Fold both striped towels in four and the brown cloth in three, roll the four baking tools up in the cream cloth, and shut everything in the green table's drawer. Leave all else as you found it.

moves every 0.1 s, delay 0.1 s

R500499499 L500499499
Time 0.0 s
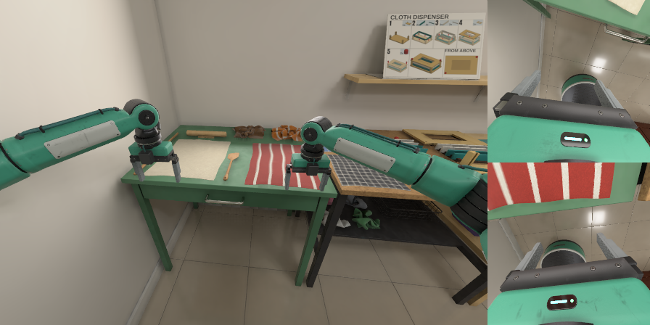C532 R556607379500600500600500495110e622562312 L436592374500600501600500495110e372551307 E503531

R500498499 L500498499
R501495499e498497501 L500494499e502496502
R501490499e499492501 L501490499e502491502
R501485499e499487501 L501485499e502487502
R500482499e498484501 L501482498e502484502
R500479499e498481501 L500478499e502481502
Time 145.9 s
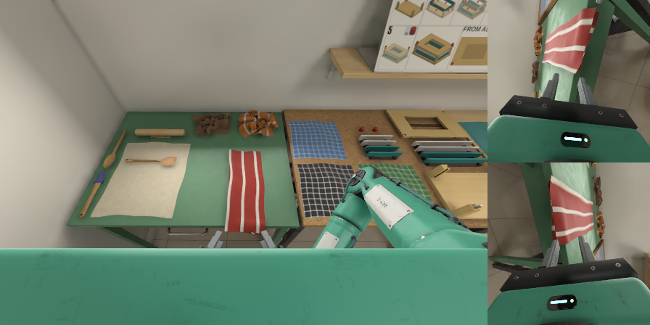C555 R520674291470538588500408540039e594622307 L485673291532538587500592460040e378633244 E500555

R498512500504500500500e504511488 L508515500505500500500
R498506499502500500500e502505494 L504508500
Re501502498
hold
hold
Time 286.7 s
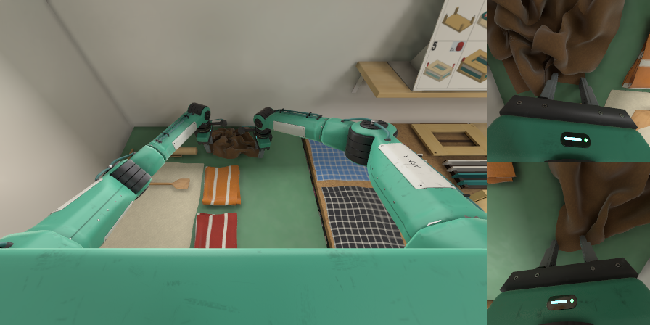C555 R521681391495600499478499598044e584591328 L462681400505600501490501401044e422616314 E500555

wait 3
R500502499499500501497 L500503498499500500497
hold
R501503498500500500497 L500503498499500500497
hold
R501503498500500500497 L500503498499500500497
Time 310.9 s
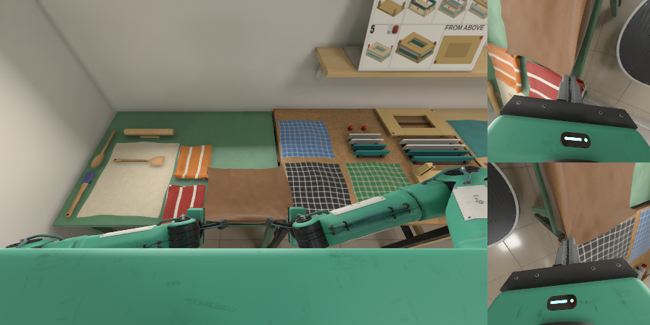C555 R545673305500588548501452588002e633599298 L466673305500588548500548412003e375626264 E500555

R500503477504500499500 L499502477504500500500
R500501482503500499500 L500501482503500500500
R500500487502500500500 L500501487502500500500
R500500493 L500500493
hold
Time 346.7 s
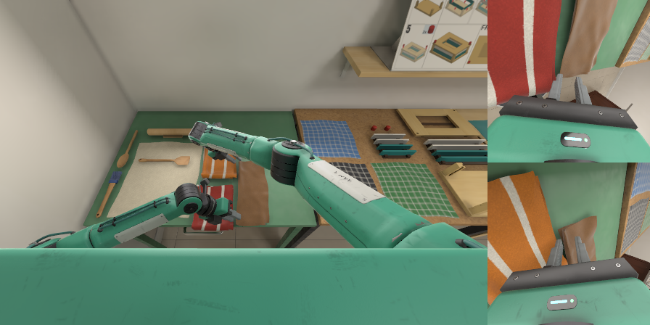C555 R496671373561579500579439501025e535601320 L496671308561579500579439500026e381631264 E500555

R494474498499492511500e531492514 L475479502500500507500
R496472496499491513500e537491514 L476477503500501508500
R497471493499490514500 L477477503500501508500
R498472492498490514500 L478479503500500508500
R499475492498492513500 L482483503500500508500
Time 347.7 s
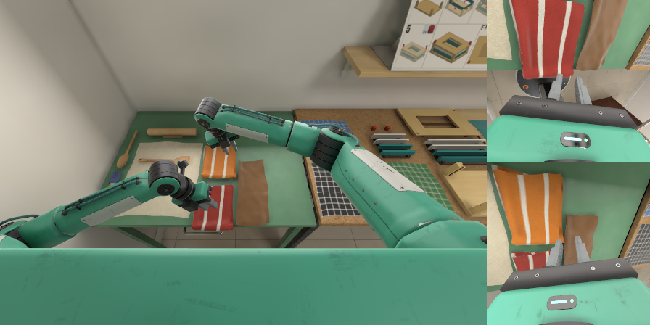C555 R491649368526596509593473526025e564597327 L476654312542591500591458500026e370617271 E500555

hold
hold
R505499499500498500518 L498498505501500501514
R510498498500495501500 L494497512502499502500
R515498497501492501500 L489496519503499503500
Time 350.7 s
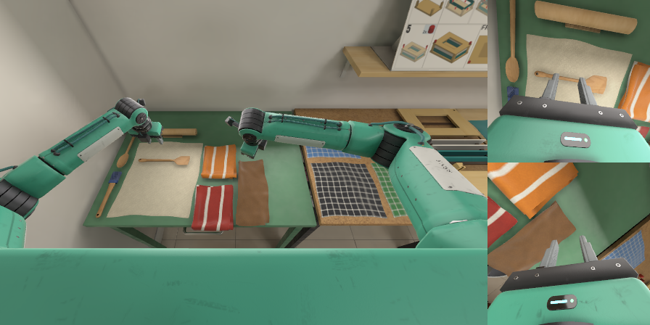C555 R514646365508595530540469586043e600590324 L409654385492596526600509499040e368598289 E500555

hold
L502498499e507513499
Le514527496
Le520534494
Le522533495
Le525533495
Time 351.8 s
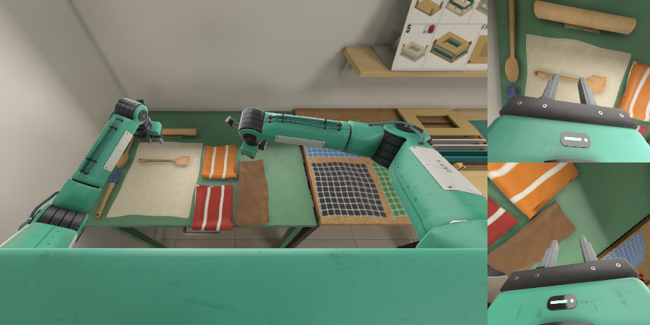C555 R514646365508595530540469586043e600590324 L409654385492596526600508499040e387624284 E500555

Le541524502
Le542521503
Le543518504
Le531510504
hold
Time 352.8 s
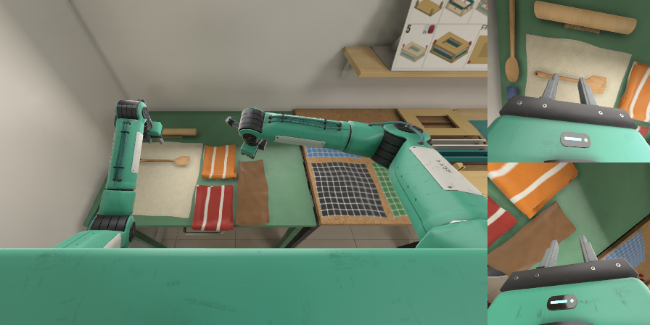C555 R514646365508595530540469586043e600590324 L408654385491596525600509500032e410637285 E500555

L475501503498500502500
L469502505497500502500
L466504506497500502500
L463507505497499503500
L464509505497499503500
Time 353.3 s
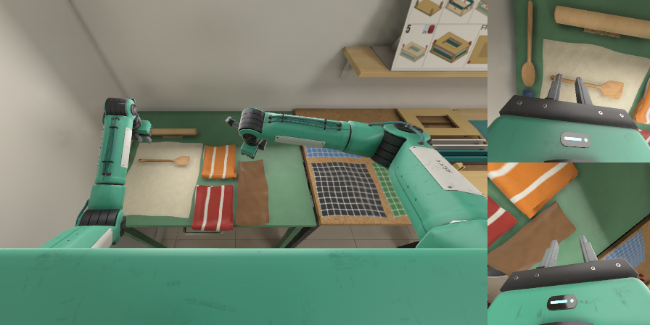C555 R514646365508595530540469586043e600590324 L394656388488597521599512499028e404633288 E500555

L463510506496500503500
L466511506496500503500
L466513505497499502500
L469516505498499501500
L474516504498500500500
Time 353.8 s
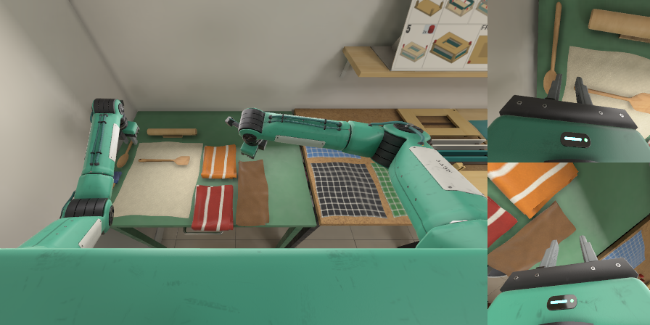C555 R514646365508595530540469586043e600590324 L375663392484598514599516499028e398626293 E500555

L480516503498500500500
L486513502
L491509501
L496503500500500500500
hold
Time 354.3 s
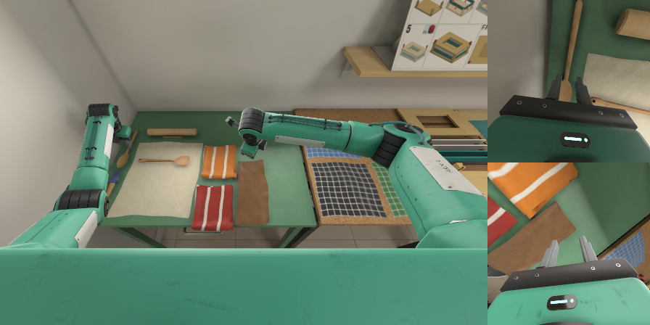C555 R514646365508595530540469586043e600590324 L364671394484598511599516499028e396621297 E500555

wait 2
L501499499
hold
L501500499
L500502499
L500503499
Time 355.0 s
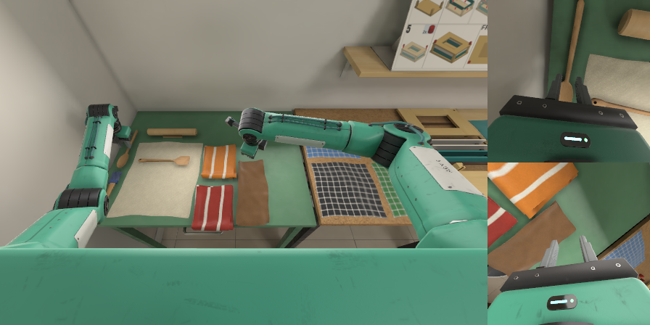C555 R514646365508595530540469586043e600590324 L364672394484598511599516499028e396621297 E500555

L500504499
L500504499
L500504499500499500500
L500504499
L500504499
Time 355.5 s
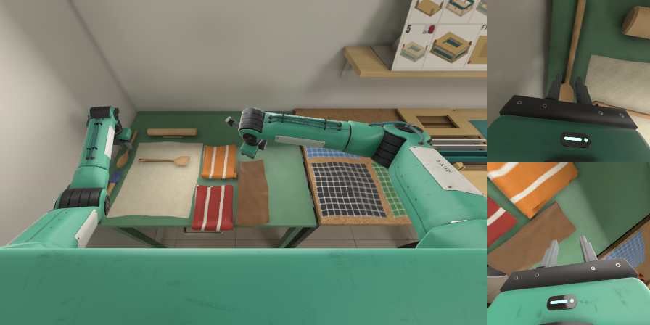C555 R514646365508595530540469586043e600590324 L363675394484598511599516500028e397621298 E500555

L500504499
L499504499
L499504499
L500504499
L500504499
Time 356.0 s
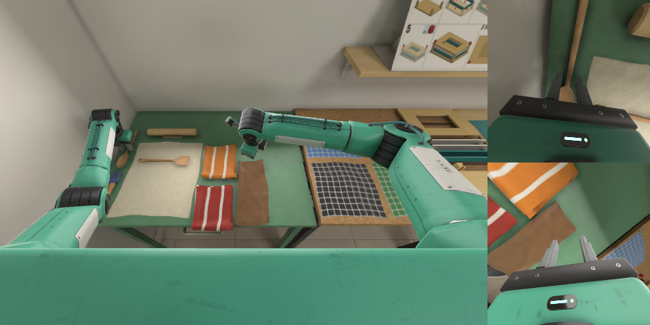C555 R514646365508595530540469586043e600590324 L362678394484598511599516500028e397621298 E500555

L500503498
L500502498
hold
hold
hold
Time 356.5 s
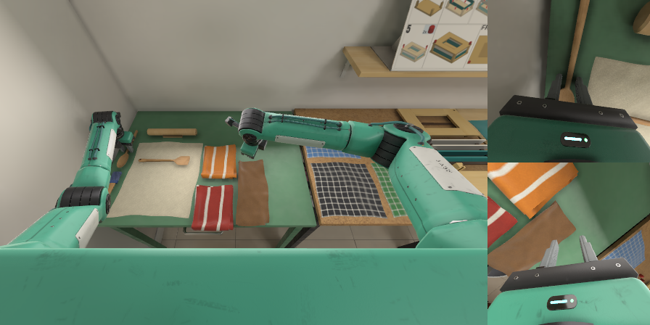C555 R514646365508595530540469586043e600590324 L362680394484598511599516500028e397621298 E500555

hold
L501498499
L501497499
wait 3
L501498499500500500493
hold
L501498499500500500493
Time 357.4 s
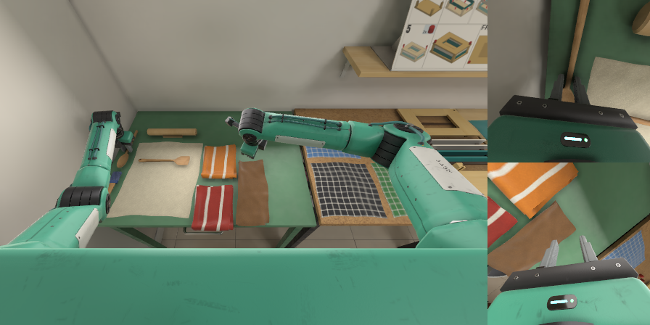C555 R514646365508595530540469586043e600590324 L362679394485598511599516500021e397621298 E500555

hold
L501498499500500500495
hold
L501498499500500500496
hold
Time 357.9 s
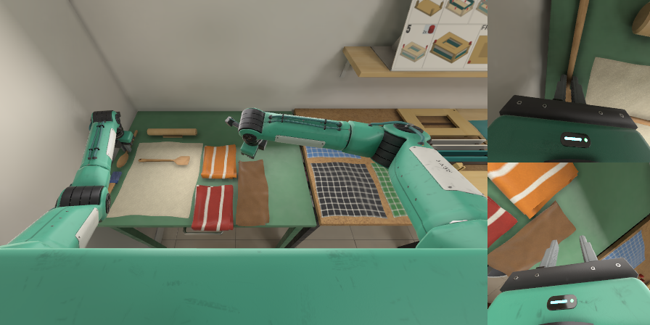C555 R514646365508595530540469586043e600590324 L362679394485598510599515500010e397620298 E500555

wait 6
L501493499
L502488500
L504481500500501501500
L507477500500502501500
L513474497500506500500
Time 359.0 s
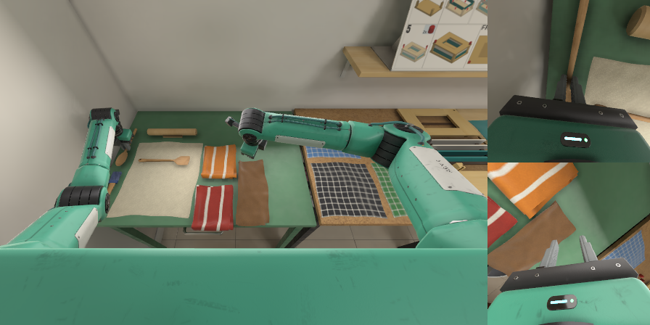C555 R514646365508595530540469586043e600590324 L363674395484598511599516499010e396620298 E500555

L518474495500509500500
L521480493500512500500
L523487493500514499500
L521494494500515499500
L518497495500515500500
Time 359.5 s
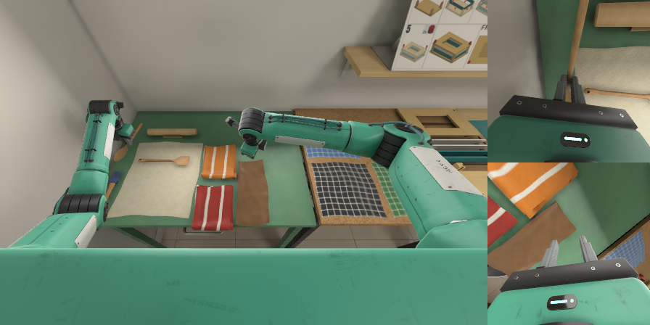C555 R514646365508595530540469586043e600590324 L373664392487598514597516479010e395625292 E500555

L517498495500515500500
L516497495500515500500
L515497495500515500500
L515498496500515500500
L514498496500515500500
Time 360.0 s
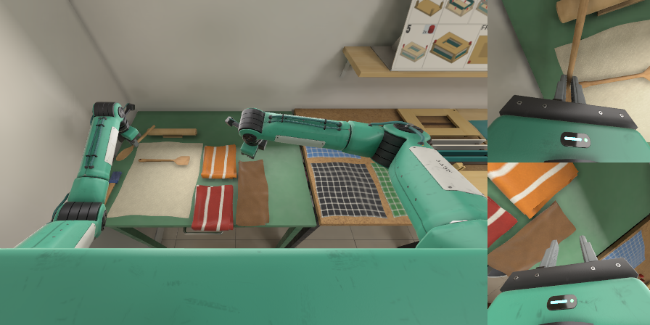C555 R514646365508595530540469586043e600590324 L381664390491598517587516453010e394627288 E500555

L514498496500515499500
L513498496500515499500
L513498496500515500500
L513499495500515500500
L513499495500515500500
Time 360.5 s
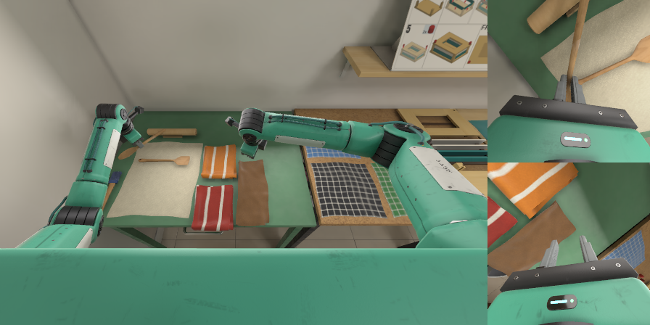C555 R514646365508595530540469586043e600590324 L387664389496598519572516433010e393627286 E500555

L514499495500515500500
L514499495500515500500
L514499495500515499500
L514499495500515499500
L514500495500515500500
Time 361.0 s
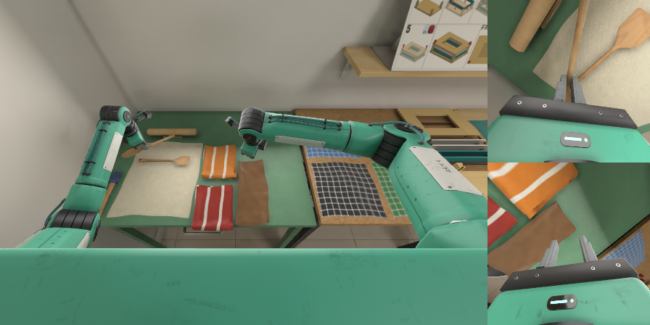C555 R514646365508595530540469586043e600590324 L394664387501598519551516416010e391628284 E500555

L514501495500514500500
L514502495500515500500e503502500
L513502495500515500500
L512503495500515500500
L511504495500515500500
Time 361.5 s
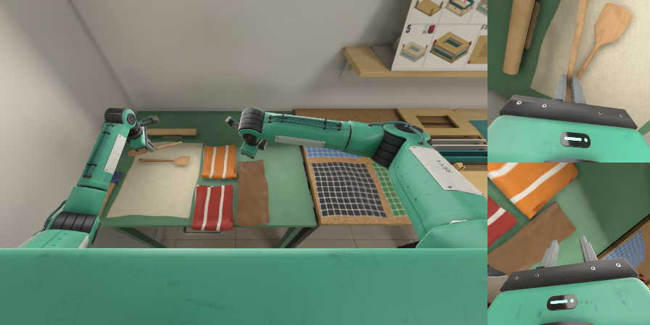C555 R514646365508595530540469586043e600590324 L402666384507598518523516404010e390628282 E500555

L510505495500515499500
L509506496500514500500
L507510497501510500500
L505514498501505500500
L504515498
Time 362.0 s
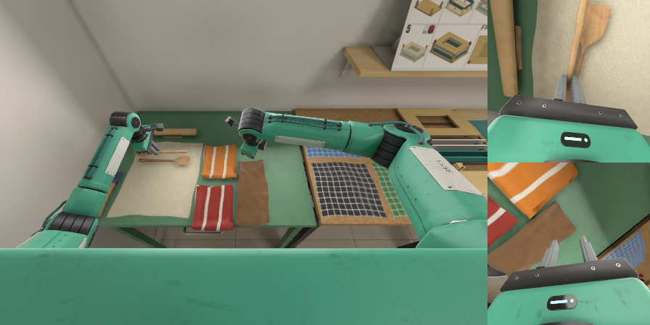C555 R514646365508595530540469586043e600590324 L405670383510598516501516401010e390628282 E500555

L502511498
L501506498
hold
hold
hold
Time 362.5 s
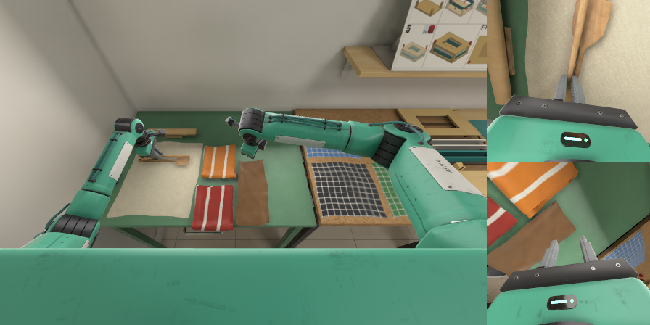C555 R514646365508595530540469586043e600590324 L406675383511598516500516401010e391630281 E500555

L501500499
L501502500499501500500
L501503500
hold
hold
hold
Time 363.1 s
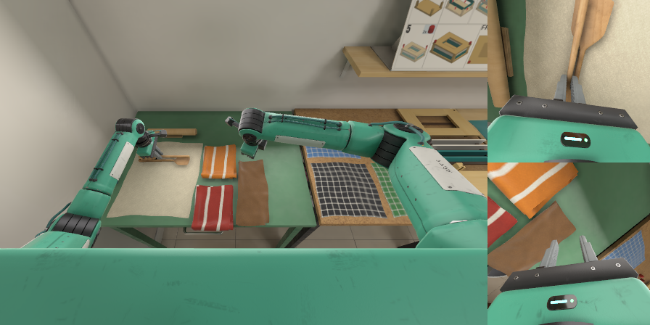C555 R514646365508595530540469586043e600590324 L406676383511598515499515401010e391630281 E500555

L501498499500500501512
hold
L501499499
hold
hold
hold
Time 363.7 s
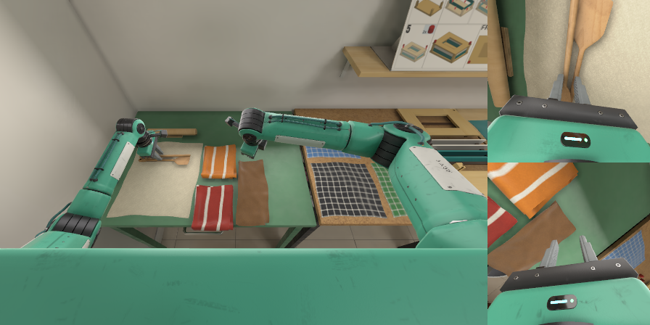C555 R514646365508595530540469586043e600590324 L406676383510598515499515401022e391630281 E500555

L500493498500500500508
L500486498
L498478497
L496475495501498499500
L493479492501492499500
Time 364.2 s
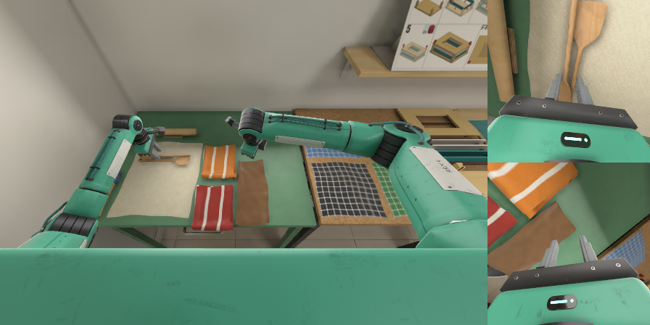C555 R514646365508595530540469586043e600590324 L406670382510598515499515401030e390629281 E500555

L491487489500486500500
L488491486500483500500
L484492483500482500500
L481494480499482500500e496506484
L481495479500483500500e497506483
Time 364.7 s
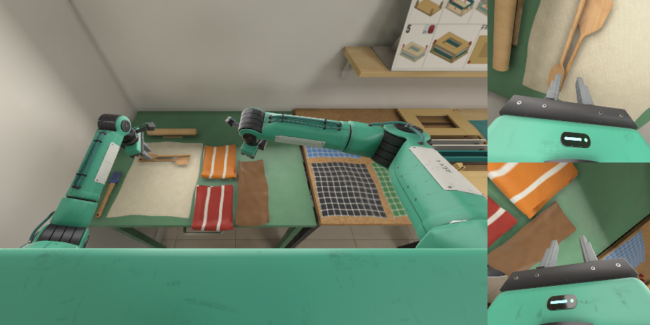C555 R514646365508595530540469586043e600590324 L398664374506598518529516406030e386630273 E500555

L480496478500483501500
L479496478500483501500
L479496478500483500500
L479497478500483500500
L481498479499483500500
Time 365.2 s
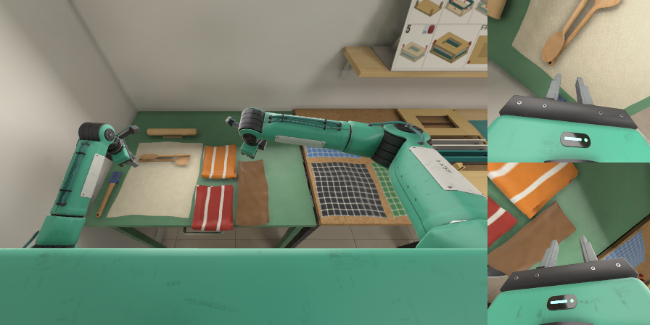C555 R514646365508595530540469586043e600590324 L386663363500598520558516420030e382632262 E500555

L482498480499482500500
L484499482500482501500
L485500484500483501500
L485501484500483500500
L485502484500483500500e506507492
